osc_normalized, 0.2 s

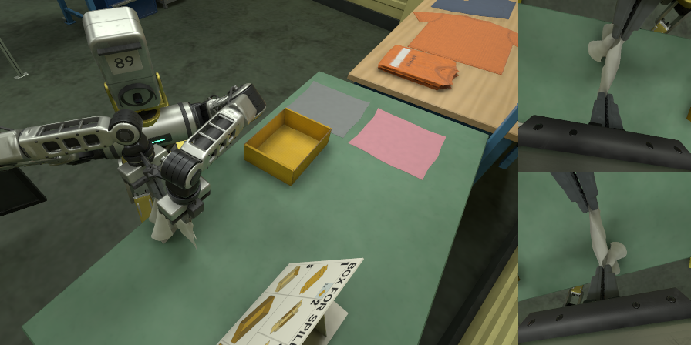R 343 -19 995, 15 7 -99, 45 -89 0, 3. L 442 30 996, -16 -8 -98, -45 89 0, 3. Base. Camera 868 27 1622, -59 27 -76, 40 92 2

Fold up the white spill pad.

[-0.002, 0.057, -0.075, 0.000, 0.000, 0.000, 0.91, -0.002, 0.057, -0.075, 0.000, 0.000, 0.000, 0.90, 0.000, 0.000, 0.000]
